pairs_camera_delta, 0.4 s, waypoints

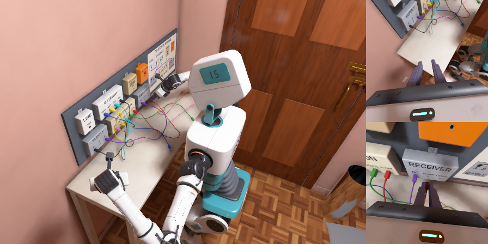R -212 -147 1656, -63 37 68, 41 -58 70, 12. L -287 243 1037, -19 23 95, 97 -12 23, 31. Base. Camera 1117, 6 -75 -66

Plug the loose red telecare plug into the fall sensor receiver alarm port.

R: position x=-10 y=-3 z=+3 rotation rx=+0.0 ry=-0.4 rz=-0.3 grip=-12 | L: position x=-1 y=-1 z=+0 | base forward=+0 left=+0 turn_left=+0.0
